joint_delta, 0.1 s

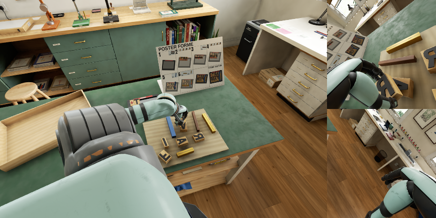R joints 25 33 -10 133 81 -140 89, 413 -224 1061, 0 0 -100, 100 0 0, 81, tips 13 -10 103, 18 89 104, 3 90 105. L joints -17 45 6 112 45 -69 53, 339 464 869, 0 -1 -100, -93 -37 0, 46, tips 13 -9 104, 18 -67 105, 3 -68 105. Torso joints 345. Base. Head 61 46. Camera 49 71 1475, 31 61 -73, 88 -48 -3

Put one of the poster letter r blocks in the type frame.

L480489559463481479561485t501488499i500508499m500504499 B500500500
